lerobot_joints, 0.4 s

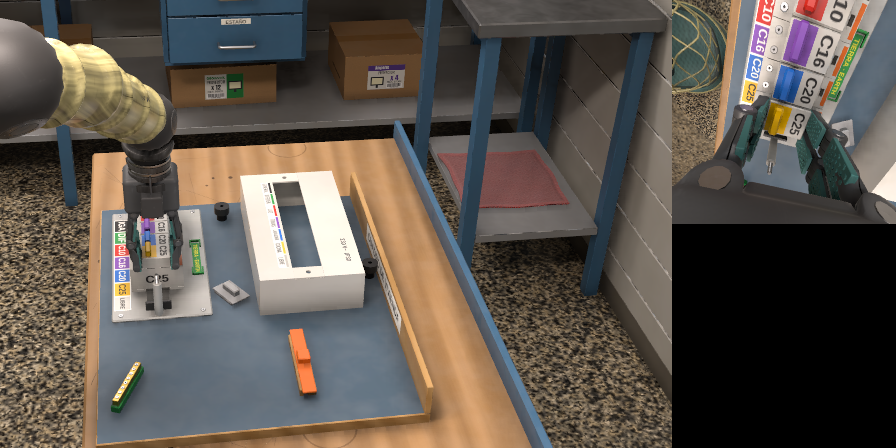R joints 134 32 38 116 -63 -56 -14, 658 -153 97, 0 -1 -100, 95 -30 0, 44. Torso joints 605. Camera 259 -1454 1050, 40 73 -55, 89 -46 4
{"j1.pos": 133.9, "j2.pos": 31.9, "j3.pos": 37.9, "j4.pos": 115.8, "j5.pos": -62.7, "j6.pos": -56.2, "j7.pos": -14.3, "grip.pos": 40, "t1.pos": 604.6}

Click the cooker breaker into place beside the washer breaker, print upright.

{"j1.pos": 132.3, "j2.pos": 31.5, "j3.pos": 37.4, "j4.pos": 115.6, "j5.pos": -63.9, "j6.pos": -54.6, "j7.pos": -13.6, "grip.pos": 31, "t1.pos": 604.6}
